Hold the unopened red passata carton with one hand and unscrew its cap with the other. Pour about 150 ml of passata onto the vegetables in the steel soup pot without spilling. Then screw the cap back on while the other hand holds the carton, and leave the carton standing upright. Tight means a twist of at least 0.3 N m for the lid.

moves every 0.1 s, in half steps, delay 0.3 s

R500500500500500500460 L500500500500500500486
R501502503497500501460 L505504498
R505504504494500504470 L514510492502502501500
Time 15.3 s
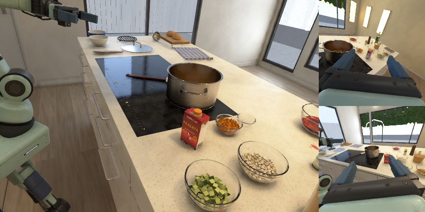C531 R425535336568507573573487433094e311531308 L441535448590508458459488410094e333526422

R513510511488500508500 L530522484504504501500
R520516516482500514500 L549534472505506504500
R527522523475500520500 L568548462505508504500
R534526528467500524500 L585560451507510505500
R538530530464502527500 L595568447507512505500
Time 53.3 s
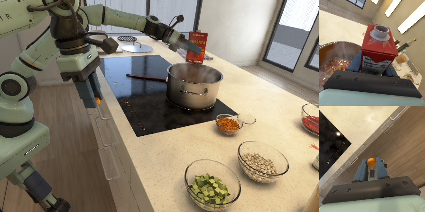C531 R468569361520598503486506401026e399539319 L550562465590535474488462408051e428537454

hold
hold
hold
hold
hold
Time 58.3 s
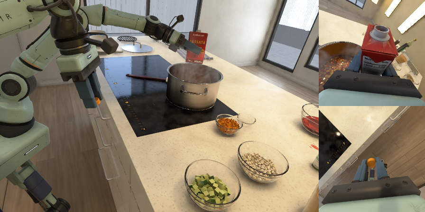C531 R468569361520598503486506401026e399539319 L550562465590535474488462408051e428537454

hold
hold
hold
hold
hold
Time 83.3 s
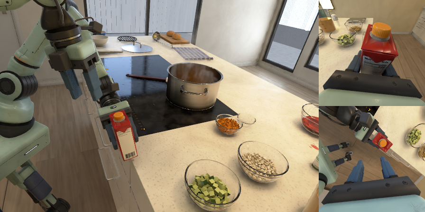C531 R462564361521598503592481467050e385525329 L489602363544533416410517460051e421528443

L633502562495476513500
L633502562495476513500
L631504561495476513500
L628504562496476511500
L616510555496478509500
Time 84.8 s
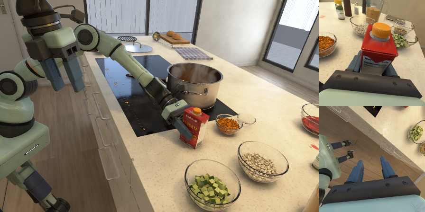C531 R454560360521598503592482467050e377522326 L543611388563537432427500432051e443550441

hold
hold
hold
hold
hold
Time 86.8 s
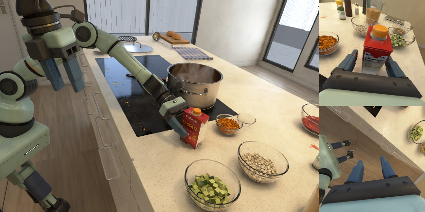C531 R454560360521598503592482467050e377522326 L540608392563537432427499432080e441548443

L448444557
L455450551
L466462538
L477474527
L485486516
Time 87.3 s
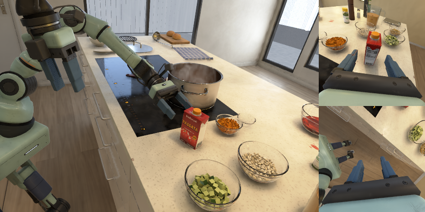C531 R454560360521598503592482467050e377522326 L530597403563537432427499432080e430537448

hold
hold
hold
hold
hold
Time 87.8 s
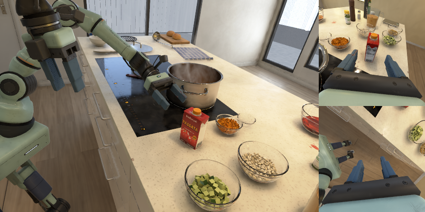C531 R454560360521598503592482467050e377522326 L525592408563537432427499432080e424532449

hold
hold
hold
hold
hold
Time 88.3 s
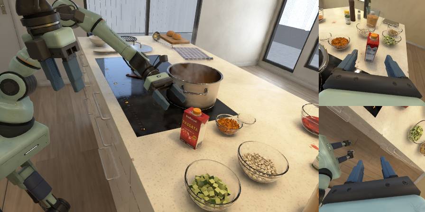C531 R454560360521598503592482467050e377522326 L525592408563537432427499432080e424532449

hold
hold
hold
hold
hold
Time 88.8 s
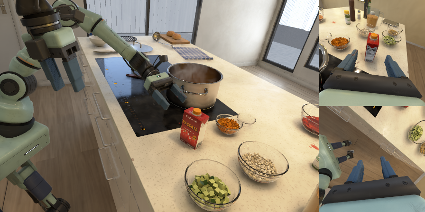C531 R454560360521598503592482467050e377522326 L525592408563537432427499432080e424532449

hold
hold
hold
hold
hold
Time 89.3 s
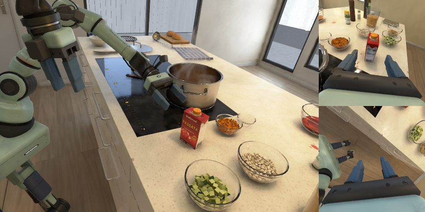C531 R454560360521598503592482467050e377522326 L525592408563537432427499432080e424532449

hold
hold
hold
hold
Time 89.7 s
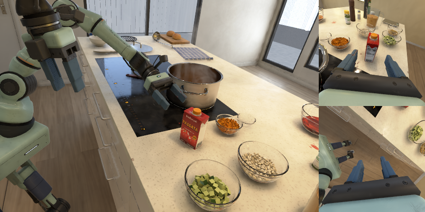C531 R454560360521598503592482467050e377522326 L525592408563537432427499432080e424532449

hold
hold
hold
hold
hold
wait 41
done
